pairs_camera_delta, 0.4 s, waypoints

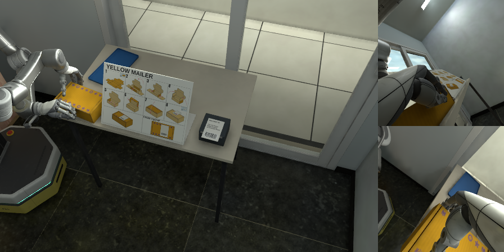R -589 -188 1696, -9 82 57, 30 -52 80, 104, tips 9 -10 133, 25 110 136, 6 113 135, -11 113 132. L -551 -44 1624, 82 38 42, -57 48 67, 0, tips 18 -46 135, 25 -57 135, 7 -55 135, -11 -54 131. Base. Camera 2090, -1 -61 -79

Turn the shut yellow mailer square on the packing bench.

R: position x=-7 y=+7 z=-4 rotation rx=-0.5 ry=-1.5 rz=-2.0 grip=-1 thumb thumb_x=+0 thumb_y=+1 thumb_z=+0 index index_x=+0 index_y=+1 index_z=-1 middle middle_x=+0 middle_y=-1 middle_z=+0 ring ring_x=+0 ring_y=-1 ring_z=+0 | L: position x=+13 y=+1 z=+0 rotation rx=+0.0 ry=+0.3 rz=+0.4 thumb thumb_x=+1 thumb_y=-4 thumb_z=-1 index index_x=+0 index_y=+2 index_z=+0 middle middle_x=+0 middle_y=+0 middle_z=+0 ring ring_x=+0 ring_y=-2 ring_z=+1 | base forward=+0 left=+0 turn_left=+0.0
